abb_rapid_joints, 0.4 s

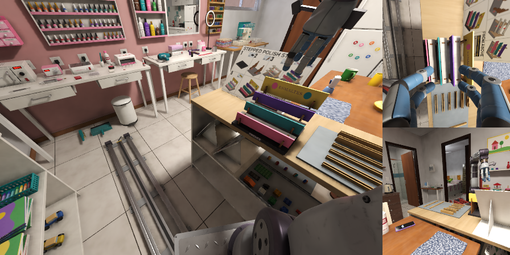R joints 29 -7 103 1 66 28, 709 -211 297, 28 -13 -95, 50 -83 26, 48, tips 18 -32 146, 18 32 146, -18 32 146, -18 -32 146. Torso joints 227. Base. Camera 333 178 407, 75 -11 -66, -14 -99 0
MoveAbsJ [29.1,-7.0,102.7,1.2,66.5,28.3], vmax, fine, tool0;
g_MoveTo 48.0;
Set_thumb [18.3,-31.8,146.4];
Set_index [18.4,32.2,146.4];
Set_middle [-18.4,31.8,146.4];
Set_ring [-18.4,-31.7,146.3];
Set_torso [226.8];
Set_base [0.0,0.0,0.0];

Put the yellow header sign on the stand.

MoveAbsJ [27.9,-8.9,104.1,-0.3,67.1,29.9], vmax, fine, tool0;
g_MoveTo 48.3;
Set_thumb [18.3,-31.9,146.4];
Set_index [18.4,32.4,146.4];
Set_middle [-18.4,31.5,146.4];
Set_ring [-18.4,-31.6,146.2];
Set_base [0.0,0.1,0.0];
